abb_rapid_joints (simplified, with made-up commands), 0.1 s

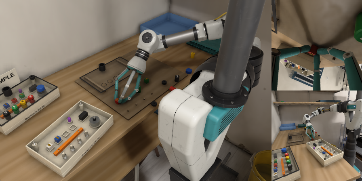R joints 82 68 -101 105 -53 53 9, 447 -117 28, -8 70 -71, -99 -11 0, 12, tips 0 -24 200, 5 4 200, -6 4 200. Torso joints 318. Base. Camera -127 376 711, 54 -55 -64, -71 -70 0
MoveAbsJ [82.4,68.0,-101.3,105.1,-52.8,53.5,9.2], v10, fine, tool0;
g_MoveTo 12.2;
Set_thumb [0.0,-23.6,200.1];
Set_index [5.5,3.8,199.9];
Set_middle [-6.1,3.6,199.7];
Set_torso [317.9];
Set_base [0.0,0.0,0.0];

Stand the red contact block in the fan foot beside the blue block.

MoveAbsJ [82.5,67.9,-101.3,105.1,-52.8,53.6,9.3], v10, fine, tool0;
g_MoveTo 12.4;
Set_thumb [0.0,-25.6,200.1];
Set_index [5.5,2.8,199.9];
Set_middle [-5.1,3.6,199.7];
